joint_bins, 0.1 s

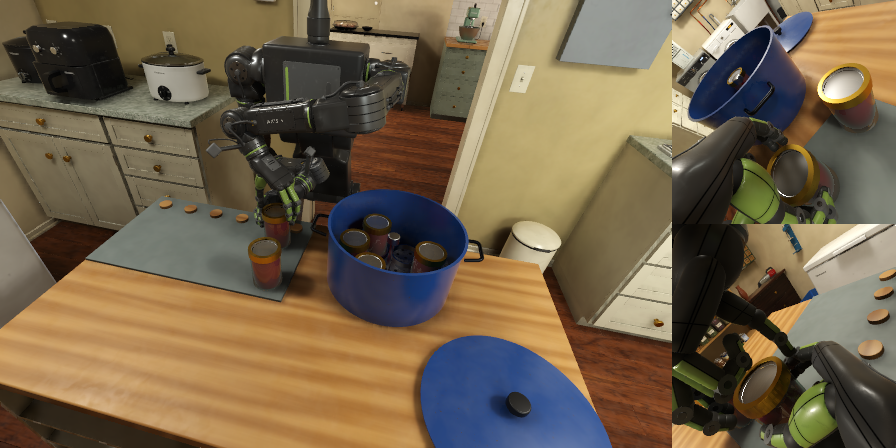R joints -5 -1 -57 111 -78 -85 148, 392 -18 75, 92 23 -31, 24 -97 -1, 61, tips 16 8 124, 24 85 125, 6 84 125, -10 43 56, -22 42 51. L joints 93 -5 -103 92 83 -113 165, 398 -16 116, 0 1 -100, -34 -94 -1, 82, tips 15 2 124, 24 -95 126, 6 -96 126, -10 -40 66, -21 -39 59. Torso joints 465. Base. Camera 1049 237 596, -79 -12 -60, -18 98 5

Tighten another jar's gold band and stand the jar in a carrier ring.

128 128 128 127 128 128 129 123 128 127 129 128 128 128 128 128 128 128 128 128 128 128 128 125 129 129 128 124 126 128 138 128 127 128 128 129 128 128 129 128 128 128 128 128 128 128 130 128 128 128
